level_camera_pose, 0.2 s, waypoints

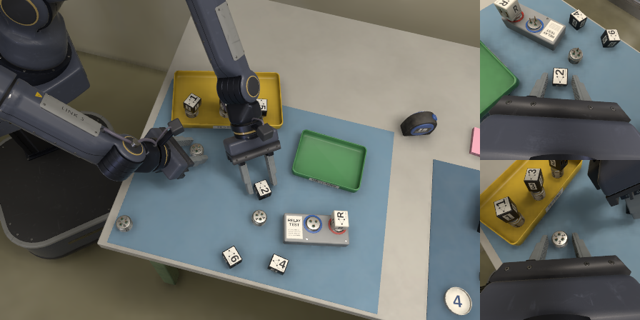R -58 847 427, 55 71 44, 62 0 -78, 47. L 95 839 344, 27 71 -65, -92 0 -38, 48. Camera 865, 5 90 43, 100 -6 0
R486712357555571544562500422047 L524710336527571435408500462048

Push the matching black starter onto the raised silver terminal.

R486712357555571544562500422007 L524710336527571435408500462008
